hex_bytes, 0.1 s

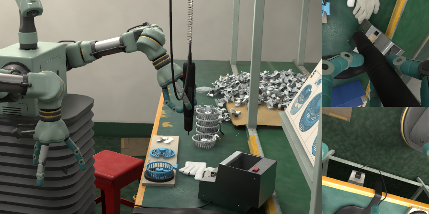R -295 614 1378, 0 100 0, 23 0 97, 142, tips 0 -82 147, 71 41 147, -71 41 147. L 91 512 1660, 51 83 -21, 72 -28 64, 37, tips 0 27 145, 24 -14 145, -22 -12 145. Base. Camera 786, 0 30 95, 100 -1 0

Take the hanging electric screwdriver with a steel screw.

8008008008008008000008008008008008008008008008007907E489680E7FD7F7D85800800800800800800800800800800800800
